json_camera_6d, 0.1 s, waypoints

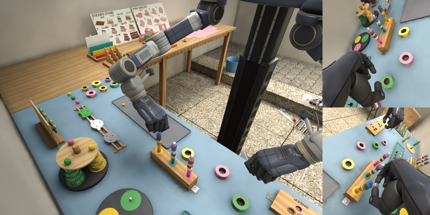R -18 80 679, 1 79 61, 81 35 -48, 2, tips 18 34 106, 18 57 108, 7 44 66, -10 41 59, -22 40 53. L 296 199 562, -3 78 62, 99 9 -7, 11, tips 18 -29 106, 17 -65 108, 7 -44 74, -10 -40 66, -22 -39 60. Base. Camera 1444, 0 -79 -62
{"right": {"position": [-0.018, 0.080, 0.679], "rotation": [0.592, -0.496, 0.635, 0.806, 0.351, -0.477], "gripper": 0.002, "thumb": [0.018, 0.034, 0.106], "index": [0.018, 0.057, 0.108], "middle": [0.007, 0.044, 0.066], "ring": [-0.010, 0.041, 0.059], "little": [-0.022, 0.040, 0.053]}, "left": {"position": [0.296, 0.199, 0.562], "rotation": [0.109, -0.615, 0.781, 0.994, 0.089, -0.068], "gripper": 0.011, "thumb": [0.018, -0.029, 0.106], "index": [0.017, -0.065, 0.108], "middle": [0.007, -0.044, 0.074], "ring": [-0.010, -0.040, 0.066], "little": [-0.022, -0.039, 0.060]}, "base": [0.000, 0.000, 0.000]}

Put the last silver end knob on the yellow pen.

{"right": {"position": [-0.014, 0.086, 0.672], "rotation": [0.593, -0.493, 0.637, 0.805, 0.350, -0.478], "gripper": 0.000, "thumb": [0.018, 0.035, 0.105], "index": [0.019, 0.054, 0.107], "middle": [0.007, 0.044, 0.066], "ring": [-0.010, 0.041, 0.059], "little": [-0.022, 0.040, 0.053]}, "left": {"position": [0.296, 0.199, 0.562], "rotation": [0.119, -0.612, 0.782, 0.993, 0.094, -0.078], "gripper": 0.011, "thumb": [0.018, -0.029, 0.106], "index": [0.019, -0.065, 0.108], "middle": [0.007, -0.044, 0.073], "ring": [-0.010, -0.040, 0.066], "little": [-0.021, -0.039, 0.060]}, "base": [0.000, 0.000, 0.000]}
